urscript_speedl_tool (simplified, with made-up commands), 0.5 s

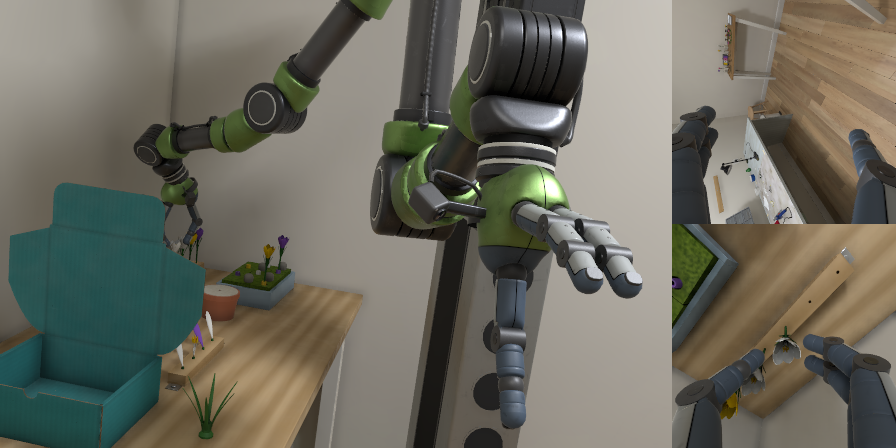R -338 407 1663, 0 100 0, -80 0 -61, 39, tips 0 -28 146, 12 27 147, -12 28 147. L 157 145 426, 7 56 -83, -7 83 55, 126, tips 0 75 145, 12 -74 147, -12 -74 147. Base. Camera 534, 2 19 98, 99 -12 0

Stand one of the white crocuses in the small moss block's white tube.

right: speedl(in_tool([-0.001, 0.001, 0.007, 0.00, 0.00, 0.00]), a=5)
right: rq_move(218)
right: set_thumb([0.000, 0.018, 0.000])
right: set_index([0.000, -0.019, 0.000])
right: set_middle([0.000, -0.014, 0.000])
left: speedl(in_tool([0.000, 0.000, 0.000, 0.00, 0.00, 0.00]), a=5)
left: rq_move(0)
left: set_thumb([0.000, 0.000, 0.000])
left: set_index([0.000, 0.000, 0.000])
left: set_middle([0.000, 0.000, 0.000])
set_base([0.000, 0.000, 0.000])
